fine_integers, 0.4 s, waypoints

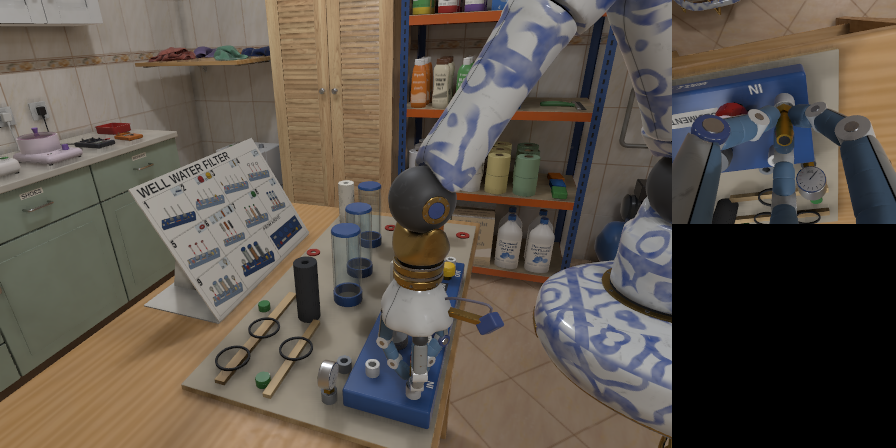R 387 234 885, 1 0 -100, 64 77 1, 7, tips 0 -12 146, 11 6 146, -8 5 145. Base. Camera 304 675 1308, 35 -84 -41, -93 -37 -4
38655,23399,88503,10674,29489,81,682,0,-1236,14597,1133,602,14603,-783,452,14549,0,0,0

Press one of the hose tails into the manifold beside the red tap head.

38579,23384,86805,10594,29571,-109,732,100,564,13597,-1243,-752,12940,1328,-754,12928,-34,20,2
